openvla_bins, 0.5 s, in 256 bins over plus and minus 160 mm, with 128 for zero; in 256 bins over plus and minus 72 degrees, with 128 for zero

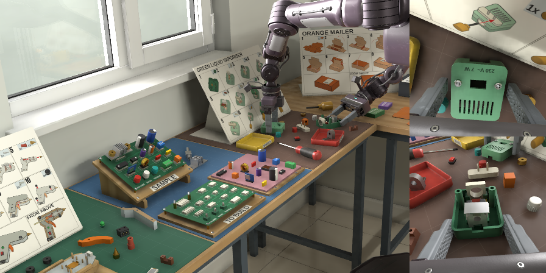R 500 -63 2105, -78 60 -18, -42 -29 86, 65. L 250 -42 2073, 6 93 36, 35 -36 87, 79. Base. Camera 1478, -6 -93 -36

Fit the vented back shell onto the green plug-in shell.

128 128 128 128 128 128 129 128 128 128 128 128 128 91 128 128 128
